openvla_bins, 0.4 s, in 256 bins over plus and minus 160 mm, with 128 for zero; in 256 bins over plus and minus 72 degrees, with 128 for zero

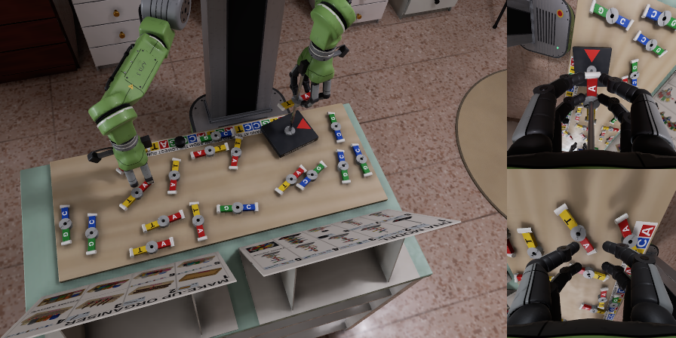R -290 8 1112, -2 48 88, -38 -81 44, 33, tips 19 -25 146, 18 24 147, -18 24 147, -18 -24 147. L 136 -192 1139, -13 52 84, 51 76 -40, 18, tips 18 18 146, 18 -16 146, -18 -17 146, -18 17 146. Base. Camera 1063, 6 -49 -87

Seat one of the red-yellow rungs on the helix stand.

128 128 128 128 128 128 66 128 128 128 128 128 128 128 128 128 128 128 128 126 155 175 128 128 128 7 128 128 128 128 128 128 128 128 128 128 128 128 128 128 128
